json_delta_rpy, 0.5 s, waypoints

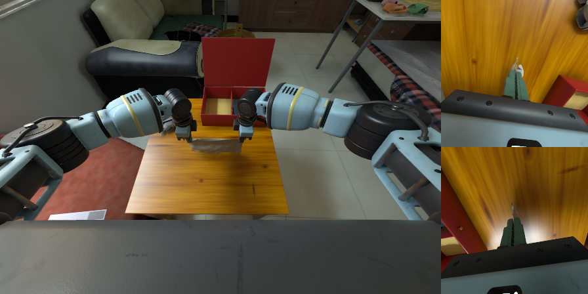R 582 -94 681, 1 2 -100, -100 2 -1, 2. L 581 138 681, 2 0 -100, 100 -1 2, 2. Base. Head 0 58. Camera 207 0 1217, 53 0 -85, 0 -100 0

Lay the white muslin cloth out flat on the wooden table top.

{"right": {"position": {"x": -103.2, "y": -1.9, "z": -80.8}, "rotation": {"roll": -1.5, "pitch": -22.8, "yaw": 0.0}}, "left": {"position": {"x": -105.2, "y": 1.8, "z": -78.2}, "rotation": {"roll": -0.5, "pitch": -22.9, "yaw": 0.1}, "grip": 0.01}, "base": {"forward": -0.1, "left": 0.1, "turn_left": 0.0}}
